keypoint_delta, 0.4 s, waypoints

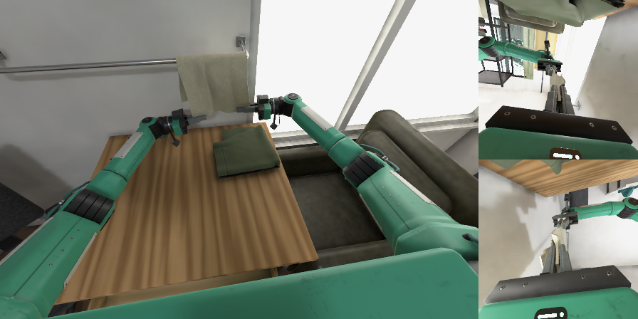R 1 430 646, -100 6 -2, 2 0 -100, 7. L -147 455 627, 96 -10 25, -25 0 97, 7. Base. Head -9 49. Camera 1444, 0 75 66, 100 0 0

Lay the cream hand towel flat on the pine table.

R500500500500500496500501506 L500499501501501495499501503 B500500500 E500500
